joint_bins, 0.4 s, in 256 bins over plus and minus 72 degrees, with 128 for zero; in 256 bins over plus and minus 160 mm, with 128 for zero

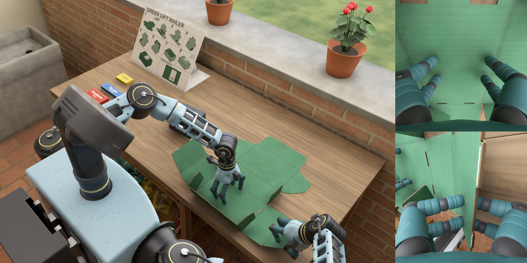R joints 75 69 -97 93 -62 58 -80, 456 -261 37, 0 55 -83, -1 -83 -55, 0, tips 19 -3 105, 19 12 105, -19 12 105, -19 -2 105. L joints 96 4 -124 73 -70 54 61, 494 -23 18, 1 -12 -99, 100 0 1, 73, tips 18 44 131, 19 -44 129, -19 -43 131, -19 43 131. Torso joints 698. Base. Camera -128 -483 1045, 52 51 -69, 70 -71 0

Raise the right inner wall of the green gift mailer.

128 128 128 128 128 128 128 0 128 129 128 128 127 128 128 127 128 128 130 127 128 128 128 128 128 128 128 159 128 128 128 128 128 128 128 128 128 128 128 128 128 128 128 128
